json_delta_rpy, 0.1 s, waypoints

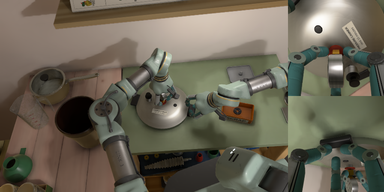R 492 -97 40, 47 32 -83, -16 95 28, 18, tips 0 -17 146, 15 9 146, -15 8 146. L 564 9 67, 0 0 -100, -75 66 0, 31, tips 0 23 147, 21 -12 146, -20 -12 146. Base. Camera -18 187 962, 57 -10 -82, -31 -95 -10

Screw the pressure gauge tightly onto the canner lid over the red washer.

{"right": {"position": {"x": -0.1, "y": -0.7, "z": -4.2}, "rotation": {"roll": -0.1, "pitch": 1.1, "yaw": -0.3}, "grip": 0.16, "thumb": {"thumb_x": 0.0, "thumb_y": -8.5, "thumb_z": 3.9}, "index": {"index_x": 0.4, "index_y": -0.1, "index_z": 0.1}, "middle": {"middle_x": -0.3, "middle_y": 0.1, "middle_z": 0.1}}, "left": {"position": {"x": -0.1, "y": -0.9, "z": -0.6}, "rotation": {"roll": -0.1, "pitch": 0.0, "yaw": 1.2}, "grip": 0.15, "thumb": {"thumb_x": 0.0, "thumb_y": -6.0, "thumb_z": -1.0}, "index": {"index_x": -4.0, "index_y": 2.0, "index_z": 0.0}, "middle": {"middle_x": 4.0, "middle_y": 2.0, "middle_z": 0.0}}, "base": {"forward": -0.1, "left": 0.1, "turn_left": 0.0}}
